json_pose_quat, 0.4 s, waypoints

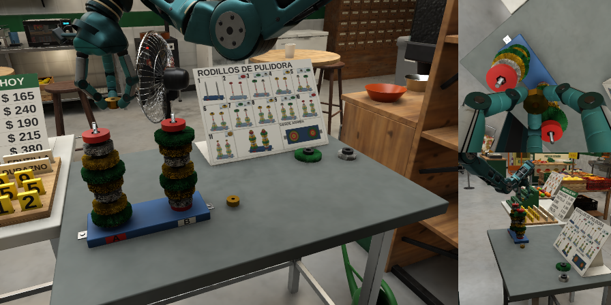R 612 139 277, 1 0 -100, -10 -99 0, 24, tips 0 -19 152, 18 10 152, -19 11 152. Base. Camera 29 472 452, 58 -69 -42, -77 -64 -2
{"arm": {"position": [0.612, 0.139, 0.277], "rotation": [0.000, 0.999, -0.051, 0.004], "gripper": 0.024, "thumb": [0.000, -0.019, 0.152], "index": [0.018, 0.010, 0.152], "middle": [-0.019, 0.011, 0.152]}, "base": [0.000, 0.000, 0.000]}

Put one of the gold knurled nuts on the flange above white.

{"arm": {"position": [0.593, 0.176, 0.288], "rotation": [-0.003, 0.999, 0.049, 0.002], "gripper": 0.009, "thumb": [-0.001, -0.005, 0.146], "index": [-0.001, 0.002, 0.142], "middle": [0.001, -0.002, 0.140]}}
